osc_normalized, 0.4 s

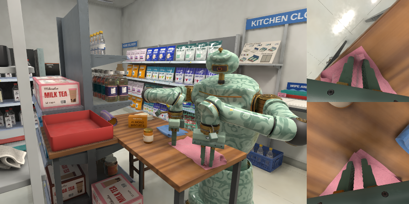R 543 -26 14, 0 0 -100, -80 -60 0, 16. L 591 180 14, 1 1 -100, 43 -90 0, 18. Base. Camera 1176 509 374, -67 -72 -20, -74 68 2

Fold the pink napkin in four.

[0.006, -0.022, 0.000, 0.004, -0.002, 0.001, 0.53, 0.021, 0.026, 0.000, 0.010, 0.004, -0.003, 0.49, 0.000, 0.000, 0.000]
